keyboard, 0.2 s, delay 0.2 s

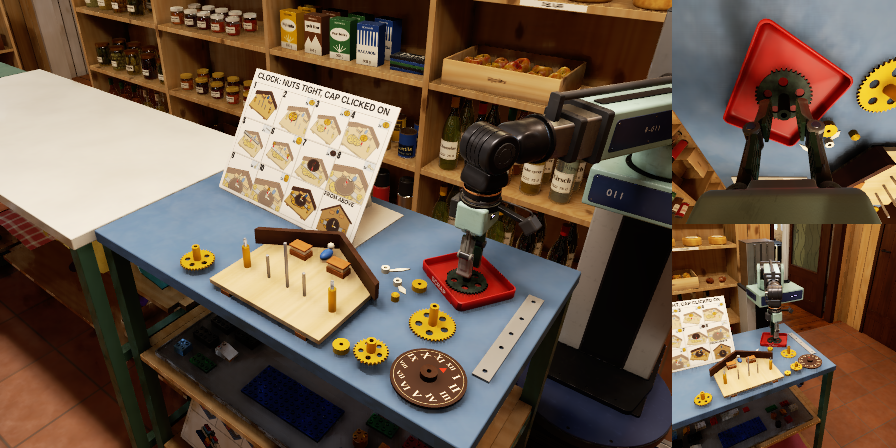R 246 573 787, 0 100 0, -61 0 -79, 28. Base. Camera 621, 0 53 85, 100 0 0

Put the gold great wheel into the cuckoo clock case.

> r7 x1
